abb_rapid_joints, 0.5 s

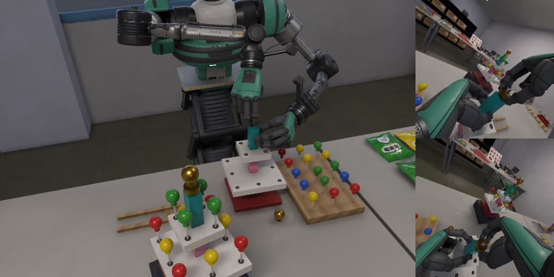R joints 111 18 -101 98 70 -93 107, 505 -7 280, 0 1 -100, 88 -47 -1, 19, tips 12 30 124, 23 65 125, 6 63 124, -10 43 56, -22 41 52. L joints 29 41 -40 105 90 -22 39, 507 6 219, -5 -98 -21, -100 5 1, 21, tips 14 -28 124, 23 -63 126, 6 -64 125, -10 -43 56, -22 -42 51. Torso joints 291. Base. Camera 1255 -273 754, -82 15 -56, 21 98 -6
T_ROB_R: MoveAbsJ [111.3,18.3,-100.7,98.3,69.9,-93.0,107.3], vmax, fine, tool0;
T_ROB_R: g_MoveTo 19.3;
T_ROB_R: Set_thumb [11.5,29.5,123.7];
T_ROB_R: Set_index [23.4,64.8,124.9];
T_ROB_R: Set_middle [6.1,62.8,124.0];
T_ROB_R: Set_ring [-9.7,43.0,56.4];
T_ROB_R: Set_little [-22.0,41.4,51.7];
T_ROB_L: MoveAbsJ [28.9,41.5,-40.3,105.3,90.5,-22.0,39.0], vmax, fine, tool0;
T_ROB_L: g_MoveTo 20.6;
T_ROB_L: Set_thumb [14.2,-28.0,124.4];
T_ROB_L: Set_index [23.2,-63.3,126.0];
T_ROB_L: Set_middle [5.9,-63.9,125.0];
T_ROB_L: Set_ring [-10.3,-42.9,56.0];
T_ROB_L: Set_little [-22.1,-42.0,50.8];
Set_torso [290.8];
Set_base [0.0,0.0,0.0];

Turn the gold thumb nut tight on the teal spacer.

T_ROB_R: MoveAbsJ [111.8,-0.9,-106.2,67.2,92.2,-113.5,144.9], vmax, fine, tool0;
T_ROB_R: g_MoveTo 4.4;
T_ROB_R: Set_thumb [19.1,43.5,119.7];
T_ROB_R: Set_index [22.0,58.4,123.3];
T_ROB_R: Set_middle [6.4,61.4,123.3];
T_ROB_R: Set_ring [-10.7,43.0,55.4];
T_ROB_R: Set_little [-22.0,41.5,50.7];
T_ROB_L: MoveAbsJ [29.2,41.6,-40.5,105.5,89.8,-22.0,39.8], vmax, fine, tool0;
T_ROB_L: g_MoveTo 5.7;
T_ROB_L: Set_thumb [14.9,-48.9,118.1];
T_ROB_L: Set_index [21.2,-48.1,121.0];
T_ROB_L: Set_middle [5.4,-55.0,121.2];
T_ROB_L: Set_ring [-10.7,-42.4,55.8];
T_ROB_L: Set_little [-21.4,-41.2,51.5];
Set_torso [288.7];
